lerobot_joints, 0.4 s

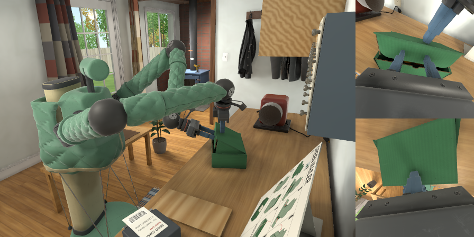R joints 117 37 -107 94 -60 81 46, 793 -116 142, -2 21 -98, 12 -97 -21, 0. L joints 132 6 -126 117 -130 78 128, 743 -98 107, 93 11 -35, 12 -99 1, 50. Torso joints 483. Base. Camera 853 -1141 570, -24 91 -34, 97 25 -4
{"right_j1.pos": 117.3, "right_j2.pos": 37.0, "right_j3.pos": -106.6, "right_j4.pos": 93.7, "right_j5.pos": -60.2, "right_j6.pos": 80.5, "right_j7.pos": 45.7, "right_grip.pos": 0, "left_j1.pos": 131.7, "left_j2.pos": 6.3, "left_j3.pos": -125.9, "left_j4.pos": 117.0, "left_j5.pos": -130.2, "left_j6.pos": 78.2, "left_j7.pos": 128.3, "left_grip.pos": 46, "t1.pos": 482.8, "forward.pos": 0.0, "left.pos": 0.0, "turn_left.pos": 0.0}

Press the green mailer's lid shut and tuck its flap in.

{"right_j1.pos": 116.2, "right_j2.pos": 38.3, "right_j3.pos": -108.2, "right_j4.pos": 97.2, "right_j5.pos": -61.7, "right_j6.pos": 77.6, "right_j7.pos": 46.9, "right_grip.pos": 0, "left_j1.pos": 130.8, "left_j2.pos": 6.0, "left_j3.pos": -125.9, "left_j4.pos": 118.9, "left_j5.pos": -131.0, "left_j6.pos": 80.0, "left_j7.pos": 130.3, "left_grip.pos": 46, "t1.pos": 483.1, "forward.pos": 0.0, "left.pos": 0.0, "turn_left.pos": 0.0}
